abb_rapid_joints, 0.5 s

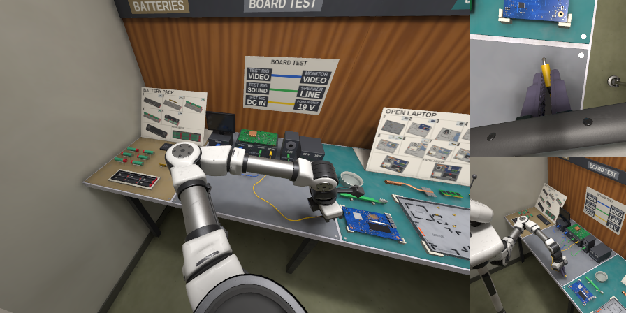R joints -42 96 90 130 92 63 -16, 601 -230 46, 11 -39 -91, -96 -29 1, 9. Torso joints 556. Base. Camera 252 19 554, 74 17 -65, 22 -98 0
MoveAbsJ [-42.4,95.6,89.8,130.4,91.7,63.2,-16.5], vmax, fine, tool0;
g_MoveTo 9.1;
Set_torso [556.4];
Set_base [0.0,0.0,0.0];

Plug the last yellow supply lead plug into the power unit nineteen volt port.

MoveAbsJ [-36.2,100.7,89.1,125.2,99.7,70.0,-54.4], vmax, fine, tool0;
g_MoveTo 0.1;
Set_torso [559.5];
Set_base [0.1,0.0,0.0];
